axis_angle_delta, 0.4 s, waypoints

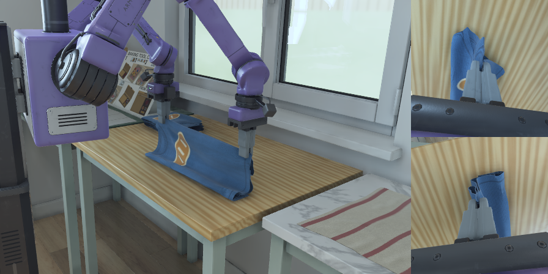R 454 -276 900, 0 0 -100, -98 -18 0, 4. L 378 99 904, 0 0 -100, 98 18 0, 4. Base. Camera -106 -1081 1243, 46 84 -30, 88 -47 2

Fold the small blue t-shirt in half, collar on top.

right position: -3.0 -0.6 3.3; rotation: -0.01 1.00 -0.01 0.2; gripper: 0.5
left position: -3.1 -0.5 3.4; rotation: -0.91 0.33 -0.24 0.5; gripper: 0.5
base: 0.0 0.0 0.0
